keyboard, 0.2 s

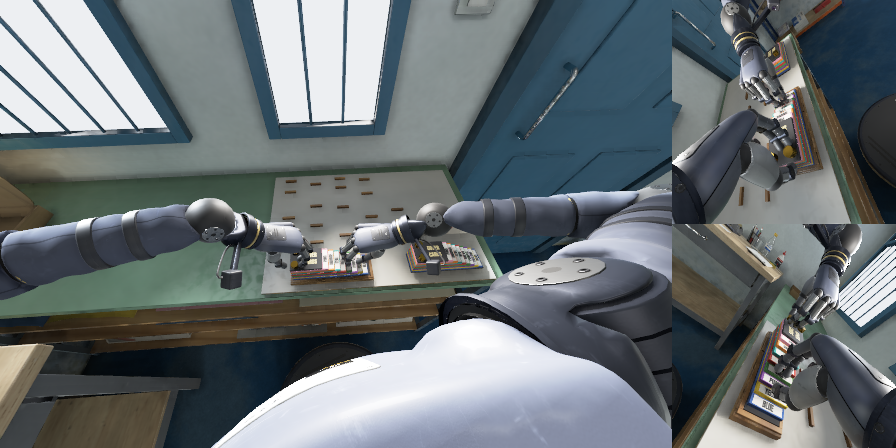R 47 535 260, -34 94 -1, -94 -34 -6, 15, tips 15 32 124, 24 61 126, 6 62 125, -10 40 66, -21 39 59. L -105 494 234, -2 100 1, -95 -2 -30, 25, tips 15 -26 124, 24 -67 125, 6 -67 125, -10 -40 65, -22 -39 58. Base. Head -23 55. Camera 597, 0 82 58, 100 0 0

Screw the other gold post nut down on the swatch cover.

R> z4 L> s1 q16 x1 little 0 0 1
